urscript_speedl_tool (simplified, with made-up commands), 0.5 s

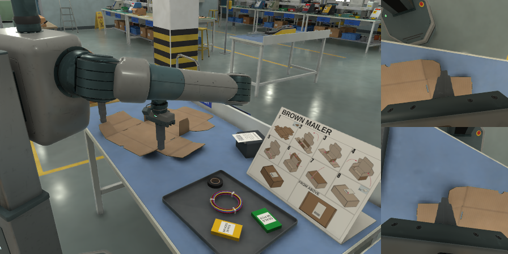R -118 627 1102, 1 100 -1, -77 1 64, 0. L -438 627 1368, -1 100 1, -77 -1 64, 0. Base. Camera 684, 1 43 90, 100 -1 0

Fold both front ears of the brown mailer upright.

right: speedl(in_tool([0.000, -0.042, 0.077, -0.34, 0.00, 0.01]), a=5)
right: rq_move(255)
left: speedl(in_tool([0.001, 0.040, 0.078, 0.35, 0.00, 0.00]), a=5)
left: rq_move(253)
set_base([0.000, 0.000, 0.000])
